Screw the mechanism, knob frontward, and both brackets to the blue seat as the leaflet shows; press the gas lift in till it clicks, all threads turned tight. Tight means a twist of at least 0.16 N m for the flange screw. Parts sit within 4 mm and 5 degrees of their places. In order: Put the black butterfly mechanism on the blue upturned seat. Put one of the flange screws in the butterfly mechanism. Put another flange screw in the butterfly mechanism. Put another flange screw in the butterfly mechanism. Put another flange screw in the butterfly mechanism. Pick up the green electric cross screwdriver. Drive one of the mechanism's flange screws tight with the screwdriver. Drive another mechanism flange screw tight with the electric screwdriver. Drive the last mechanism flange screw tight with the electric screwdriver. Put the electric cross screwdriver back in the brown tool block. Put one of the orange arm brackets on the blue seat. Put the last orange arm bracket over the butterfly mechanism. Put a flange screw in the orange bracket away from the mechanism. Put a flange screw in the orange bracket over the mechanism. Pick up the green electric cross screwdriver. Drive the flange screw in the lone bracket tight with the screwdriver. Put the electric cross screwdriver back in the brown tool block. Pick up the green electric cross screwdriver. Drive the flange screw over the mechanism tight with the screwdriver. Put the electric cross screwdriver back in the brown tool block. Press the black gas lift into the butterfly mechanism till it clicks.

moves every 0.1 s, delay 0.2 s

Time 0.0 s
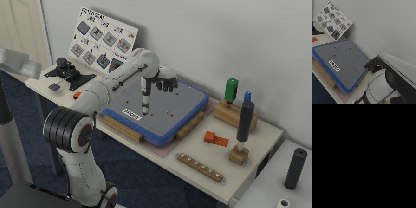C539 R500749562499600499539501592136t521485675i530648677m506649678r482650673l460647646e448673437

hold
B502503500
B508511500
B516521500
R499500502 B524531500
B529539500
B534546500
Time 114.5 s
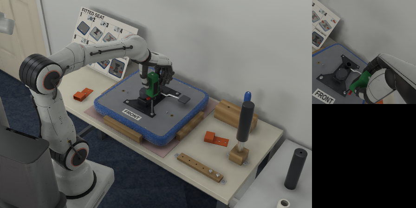C539 R498760603501600500561499579035t529539676i528597678m505594678r482589673l461592655e417672496

Rt499532490i500478494
R500505499
hold
R499505499
hold
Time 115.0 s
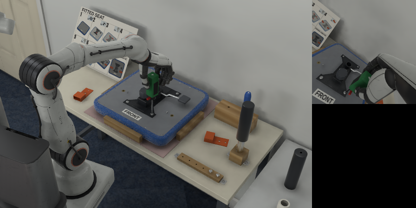C539 R498760603501600500561499579035t528539676i529596678m505594678r482589673l461592655e417672496

hold
R500505499
hold
hold
R499505499
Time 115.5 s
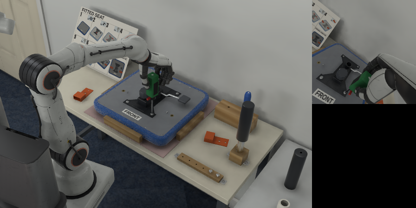C539 R498760603501600500561499579035t528539676i529596678m505594678r482589673l461592655e417672496

hold
hold
hold
R500505499
hold
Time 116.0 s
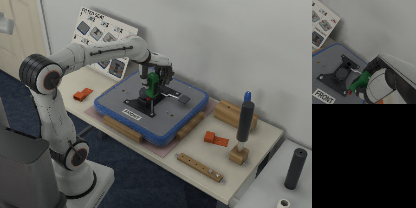C539 R498760603501600500561499579035t528539676i529596678m505594678r482589673l461592655e417672496

hold
R499506499
hold
hold
hold
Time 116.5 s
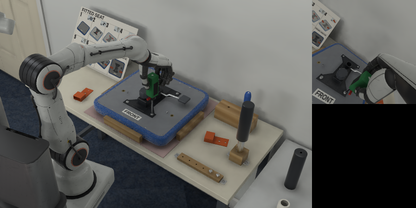C539 R498761603501600500561499579035t528539676i529596678m505594678r482589673l461592655e417672496

hold
hold
hold
hold
hold
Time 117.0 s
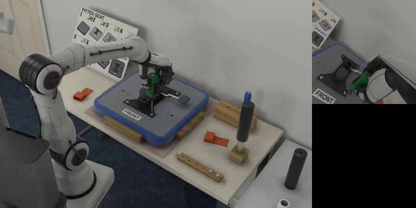C539 R498761603501600500561499579035t528539676i529596678m505594678r482589673l461592655e417672496

Rt499532490
hold
R500504499
hold
hold
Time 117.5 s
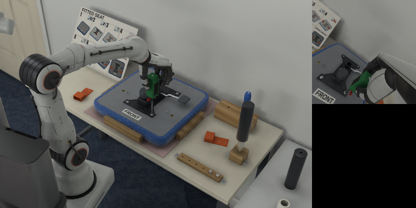C539 R498761603501600500561499579035t526539676i529596678m505595678r482589673l461592655e417672496

hold
Rt504532489i500479494
Rt508533489i500481494m501486495
hold
Rt514535489i499484495m500485495
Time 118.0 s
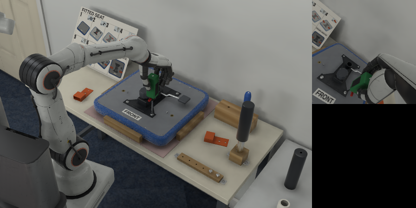C539 R498761603501600500560499580036t517537676i531593677m506598678r482589673l461592655e417672496

Rt518535489i498485496
hold
Rt520536489
hold
Rt521536488
hold
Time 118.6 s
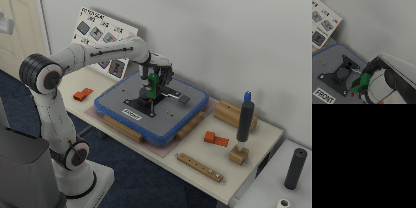C539 R498761603501600500559499581037t517537676i530593678m506598678r482589673l461592655e417672496

hold
R500500499499501500500
R500497499499497500500
R501496499500493500500
R501495499500490501500
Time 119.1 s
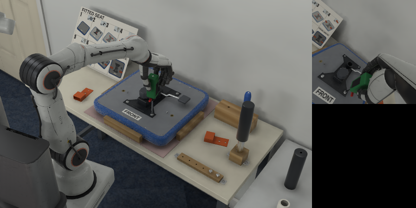C539 R498761603502600499554500584037t520537677i530593678m506597678r482589673l461592655e417672496

R500494500500488500500
R500494500500489500500t516536487i498482494m499487495
R500493500500492500500
R501493500501494500500
R500492500501496500500t510535488m501490496
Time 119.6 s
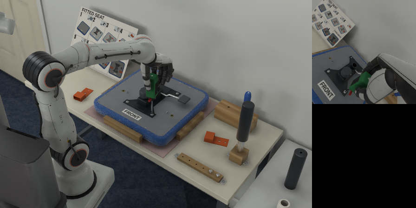C539 R498761603502600499533500594035t529538677i529595678m504594678r482589673l461592655e419672499

R500492499500497501500
Rt495534488i500480494m502492497
hold
R499493499501501500500
hold
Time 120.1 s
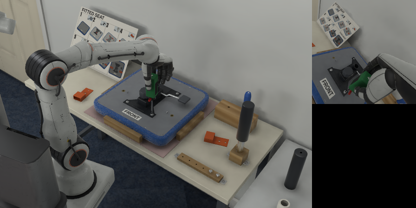C539 R498759604502600500528499596035t528539676i530596678m506595678r482589673l461592655e420672500

Rt501533489m500488496
hold
hold
hold
R499500498499500500500
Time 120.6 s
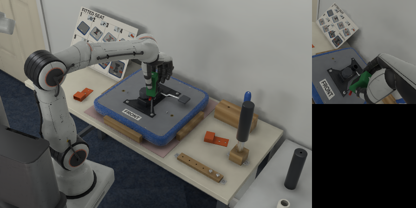C539 R498759603501600500529499596035t526539676i530596678m505596678r482589673l461592655e419672500

Rt503533489
hold
hold
R505492500
R512487501500501500500
R526490503500503500500
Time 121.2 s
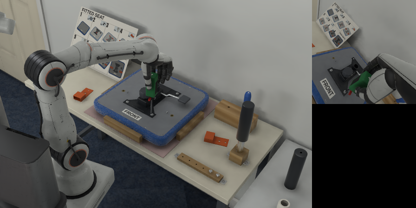C539 R498759603501600499528500596035t528539676i530596678m505595678r482589673l461592655e420672500

R538496504501504500500
R547498505501505499500t503533489
R550497506500505499500
R550497506500505499500
R550497505501506498500
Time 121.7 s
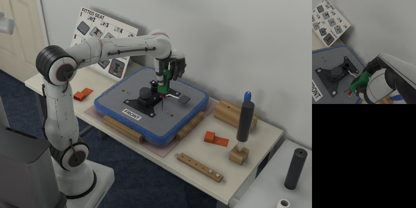C539 R516756606501600500535500594035t529539676i530596678m505595678r482589673l461592655e432672510

R550497505501506498500
R550497506501505498500
R551497506501505498500
R550496506501506498500
R549496505501506498500
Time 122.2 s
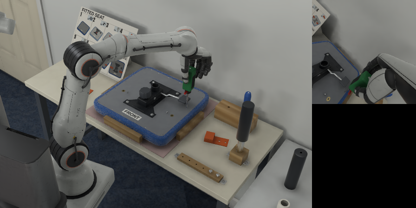C539 R544756610502600500543500590035t530539676i530596678m505594678r482589673l461592655e450677521

R549496506501505498500
R550496506501505497500
R550496506501505497500
R546497505501505498500
R539498504501505498500
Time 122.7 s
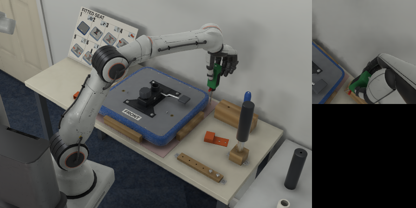C539 R575755614503600500553499585035t530539676i530596678m505594678r482589673l461592655e470689531

R526502503
R512506502
R503504501501501498500
hold
R498497500
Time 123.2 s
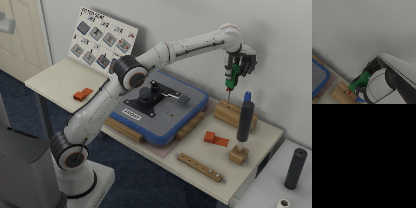C539 R587758616504600500557498582035t530539676i530596678m505594678r482589673l461592655e480699535

hold
hold
R499498500500498500500
R499500500500496500500
R500501499500496500500
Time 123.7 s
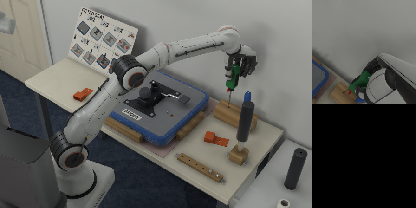C539 R587758616505600500557497582035t530539676i530596678m505594678r482589673l461592655e479698535

R500501499500496500500
R499503500500497500500
R499506500500498500500t502533489i499479494
R499508499
R499510499
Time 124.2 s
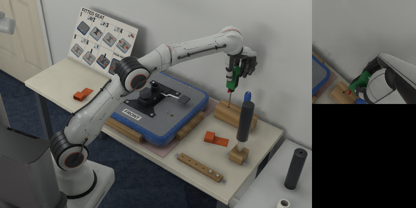C539 R588760617504600500551497586035t530539676i530596678m505594678r482589673l461592655e481700535

R499515499
R499519500
R499521499
R498521499
R498516499
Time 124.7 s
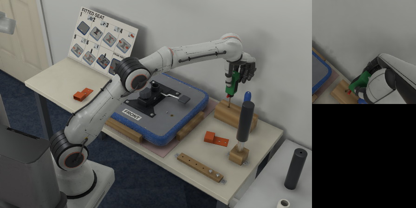C539 R588771617504600500551498586034t531539676i529596678m505593678r482589673l461592655e482701535

R498511500
R499504500
hold
hold
hold
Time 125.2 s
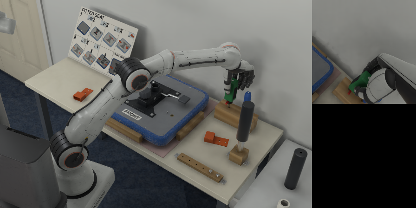C539 R588777617504600500551497586034t531539676i529596678m505593678r482589673l461592655e482701536

hold
hold
R498496500
R498495500
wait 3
R499499500t499522494i500486497m501494498
Rt500505499i500497499m500499499
Rt500499500i500501500m500501500r500501500l500501500
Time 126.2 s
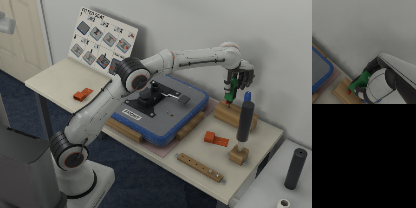C539 R588776617504600500551497586035t531539676i529597679m505594678r482589673l461592655e482701536

R498497499t500499500i500501500m500501500r500502500l500502500
Rt500499500i500501500m500502500r500503500l500503500
Rt500498500i500502500m500502500r500503500l500503500
Rt497493500i500506500m500506500r500509500l500509500
Rt494489500i500510500m500510500r500513500l500515500
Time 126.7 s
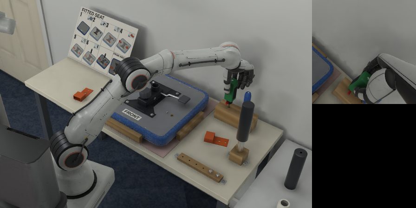C539 R588776617505600501551497586041t531536677i529600679m505596678r482592673l461595655e482701536

Rt493492500i500506500r500512500
Rt494497500i501501500r500507500
Rm501501500
Rt498500500
R499496500
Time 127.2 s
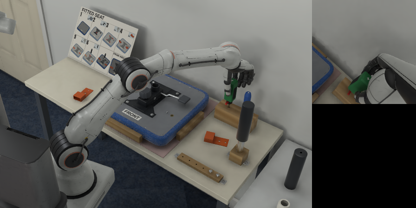C539 R588776617504600501551497586059t522527677i530607679m506606678r482607673l461610655e482701536

R499487500t499500500
R499477499
R499469499
R498465499
R497463498500501500500
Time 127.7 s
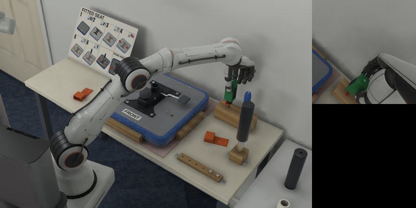C539 R588766617505600501551497586059t521527677i530606679m506606678r482607673l461610655e481700535

R495466494500504500500
R488476485500510500500
R481488477501515501500
R477495472501517500500
R476498470500518500500
